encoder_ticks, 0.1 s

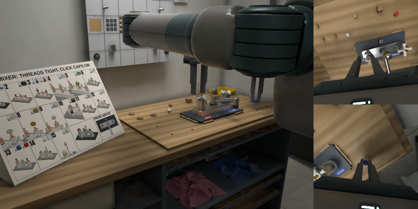R joints 89 63 -96 114 -94 84 -87, 532 -370 60, 0 0 -100, -66 -75 0, 17. L joints 92 6 -90 85 -88 91 -104, 598 -76 128, 0 0 -100, -5 -100 0, 37. Torso joints 654. Base. Camera -225 639 398, 81 -50 -29, -53 -85 0
3056,2767,956,3347,979,3000,1055,17,3094,2115,1027,3017,1044,3079,867,37,654,0,0,2048

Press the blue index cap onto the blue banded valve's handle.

3103,2697,965,3327,1023,3037,1044,0,3096,2131,1031,2952,1043,3087,538,26,655,0,0,2048
